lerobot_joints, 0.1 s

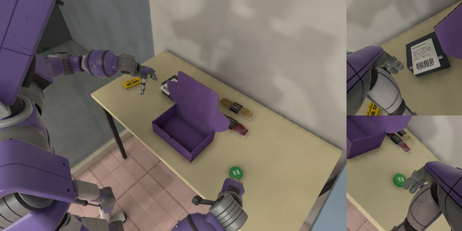R joints 35 41 -7 96 59 -76 -25, 496 -297 152, 0 0 -100, 82 57 0, 80, tips 15 -1 124, 21 94 125, 4 94 125, -12 95 122. L joints 41 58 -35 112 27 -85 72, 470 341 153, 0 0 -100, -82 -57 0, 96, tips 15 12 123, 21 -106 124, 4 -106 125, -13 -107 122. Torso joints 507. Base. Camera 247 -446 893, 26 58 -77, 90 -43 -2
{"right_j1.pos": 35.4, "right_j2.pos": 40.9, "right_j3.pos": -6.7, "right_j4.pos": 95.7, "right_j5.pos": 59.4, "right_j6.pos": -76.5, "right_j7.pos": -24.5, "right_grip.pos": 83, "right_thumb_x.pos": 15.1, "right_thumb_y.pos": -0.6, "right_thumb_z.pos": 124.5, "right_index_x.pos": 20.8, "right_index_y.pos": 94.3, "right_index_z.pos": 125.2, "right_middle_x.pos": 3.9, "right_middle_y.pos": 94.5, "right_middle_z.pos": 124.9, "right_ring_x.pos": -12.5, "right_ring_y.pos": 95.0, "right_ring_z.pos": 121.7, "left_j1.pos": 40.7, "left_j2.pos": 57.9, "left_j3.pos": -34.5, "left_j4.pos": 112.5, "left_j5.pos": 26.6, "left_j6.pos": -84.5, "left_j7.pos": 71.8, "left_grip.pos": 100, "left_thumb_x.pos": 15.1, "left_thumb_y.pos": 12.0, "left_thumb_z.pos": 123.1, "left_index_x.pos": 21.1, "left_index_y.pos": -105.7, "left_index_z.pos": 124.2, "left_middle_x.pos": 4.0, "left_middle_y.pos": -106.2, "left_middle_z.pos": 125.3, "left_ring_x.pos": -12.5, "left_ring_y.pos": -106.9, "left_ring_z.pos": 121.5, "t1.pos": 506.8, "forward.pos": 0.0, "left.pos": 0.0, "turn_left.pos": 0.0}

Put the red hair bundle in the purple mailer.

{"right_j1.pos": 38.7, "right_j2.pos": 42.9, "right_j3.pos": -4.6, "right_j4.pos": 100.9, "right_j5.pos": 60.8, "right_j6.pos": -79.9, "right_j7.pos": -21.4, "right_grip.pos": 83, "right_thumb_x.pos": 15.4, "right_thumb_y.pos": -0.3, "right_thumb_z.pos": 124.0, "right_index_x.pos": 21.5, "right_index_y.pos": 94.4, "right_index_z.pos": 124.8, "right_middle_x.pos": 4.0, "right_middle_y.pos": 94.7, "right_middle_z.pos": 124.9, "right_ring_x.pos": -12.5, "right_ring_y.pos": 94.8, "right_ring_z.pos": 121.7, "left_j1.pos": 44.2, "left_j2.pos": 60.4, "left_j3.pos": -31.5, "left_j4.pos": 117.4, "left_j5.pos": 29.4, "left_j6.pos": -88.1, "left_j7.pos": 72.1, "left_grip.pos": 100, "left_thumb_x.pos": 15.0, "left_thumb_y.pos": 12.0, "left_thumb_z.pos": 123.1, "left_index_x.pos": 21.1, "left_index_y.pos": -105.6, "left_index_z.pos": 124.2, "left_middle_x.pos": 4.0, "left_middle_y.pos": -106.2, "left_middle_z.pos": 125.3, "left_ring_x.pos": -12.6, "left_ring_y.pos": -106.9, "left_ring_z.pos": 121.5, "t1.pos": 484.5, "forward.pos": 0.0, "left.pos": 0.0, "turn_left.pos": 0.0}
